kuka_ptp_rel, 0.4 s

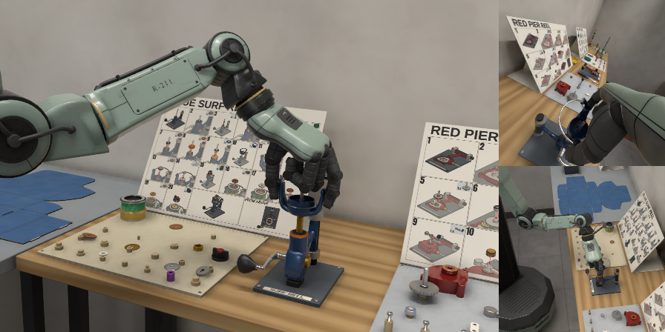R joints -21 22 90 -27 -83 62, 701 156 166, 14 15 -98, 76 -65 1, 52, tips 20 7 149, 19 101 149, 8 54 75, -14 51 67. Torso joints 730. Base. Camera 360 -660 440, 28 93 -25, 96 -28 5

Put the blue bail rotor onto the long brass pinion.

PTP_REL {A1 -0.10, A2 0.07, A3 -0.34, A4 -0.26, A5 -0.12, A6 0.58}
GRIP(36.8)
